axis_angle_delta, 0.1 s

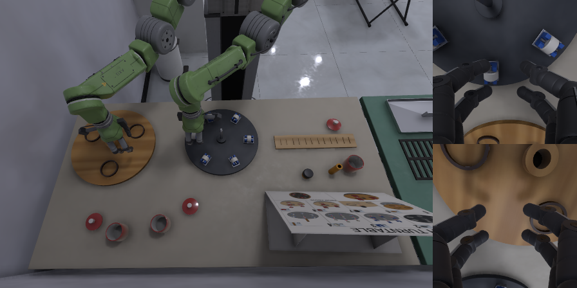R 487 -435 84, 0 0 -100, -96 -28 0, 43, tips 18 -30 147, 18 30 147, -18 29 146, -18 -30 146. L 464 -165 92, 0 -1 -100, 100 -7 0, 34, tips 18 25 147, 18 -25 146, -18 -24 147, -18 24 146. Base. Camera 829 -74 774, -43 -3 -90, 0 100 -3

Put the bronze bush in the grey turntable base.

right position: 0.0 0.0 0.0; rotation: -0.97 -0.15 0.20 0.1; gripper: 4.4; index: 0.0 0.0 0.0; ring: 0.0 0.0 0.0
left position: 2.8 5.3 1.1; rotation: 0.85 0.52 0.11 0.3; gripper: 3.4; thumb: 0.0 0.0 0.0; index: 0.0 0.0 0.0; middle: 0.0 0.0 0.0; ring: 0.0 0.0 0.0
base: 0.0 0.0 0.0
